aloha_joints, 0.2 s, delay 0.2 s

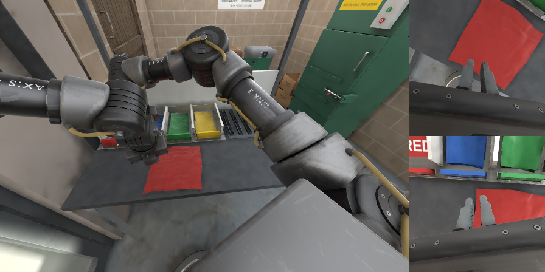R joints 112 2 -117 72 -68 9 -10, 668 -78 162, 34 -5 -94, -16 -99 0, 13. L joints 122 -8 -111 107 -63 4 15, 478 -46 163, 33 -5 -94, -15 -99 0, 14. Torso joints 719. Base. Head -32 43. Camera 122 -44 564, 62 -38 -68, -52 -85 0
[2.127, -0.138, -1.932, 1.864, -1.092, 0.075, 0.270, 0.13, 1.952, 0.029, -2.042, 1.261, -1.184, 0.157, -0.168, 0.12, 0.719, 0.000, 0.000, 0.000, -0.551, 0.749]

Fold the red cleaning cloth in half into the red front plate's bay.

[2.117, -0.148, -1.930, 1.881, -1.080, 0.053, 0.249, 0.46, 1.948, 0.070, -2.031, 1.334, -1.201, 0.118, -0.098, 0.46, 0.719, 0.000, 0.000, 0.000, -0.549, 0.749]
